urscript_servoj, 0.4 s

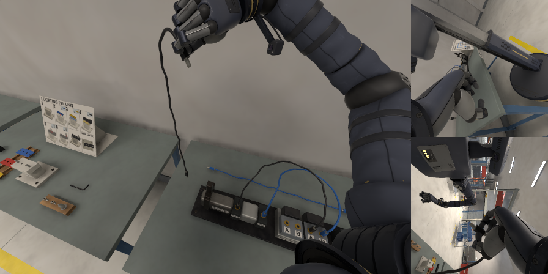R joints 100 46 -67 93 -19 71 76, 438 -52 657, 21 82 -54, -83 44 34, 3, tips 19 34 106, 18 58 107, 7 45 63, -10 43 56, -22 41 51. L joints -20 110 -54 124 -9 37 -12, 161 322 157, 29 -34 -89, 55 82 -14, 16, tips 17 -25 106, 17 -69 107, 7 -44 74, -10 -40 66, -21 -39 59. Torso joints 882. Base. Camera 128 -22 746, 68 -19 -71, -27 -96 0
servoj([1.7403, 0.7944, -1.1632, 1.6206, -0.3238, 1.2364, 1.3234]) # right
rq_move(248) # right
set_thumb([0.019, 0.034, 0.106]) # right
set_index([0.018, 0.058, 0.107]) # right
set_middle([0.007, 0.045, 0.063]) # right
set_ring([-0.010, 0.043, 0.056]) # right
set_little([-0.022, 0.041, 0.051]) # right
servoj([-0.3506, 1.9151, -0.9425, 2.1604, -0.1596, 0.6400, -0.2142]) # left
rq_move(212) # left
set_thumb([0.017, -0.025, 0.106]) # left
set_index([0.017, -0.069, 0.107]) # left
set_middle([0.007, -0.044, 0.074]) # left
set_ring([-0.010, -0.040, 0.066]) # left
set_little([-0.021, -0.039, 0.059]) # left
set_torso([0.882])
set_base([0.000, 0.000, 0.0000])

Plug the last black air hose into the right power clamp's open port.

servoj([1.7878, 0.7320, -1.1543, 1.6939, -0.3244, 1.3146, 1.3393]) # right
rq_move(255) # right
set_thumb([0.019, 0.049, 0.096]) # right
set_index([0.021, 0.044, 0.100]) # right
set_ring([-0.010, 0.044, 0.055]) # right
rq_move(211) # left
set_thumb([0.017, -0.025, 0.107]) # left
set_index([0.017, -0.069, 0.108]) # left
set_base([0.000, 0.000, 0.0003])
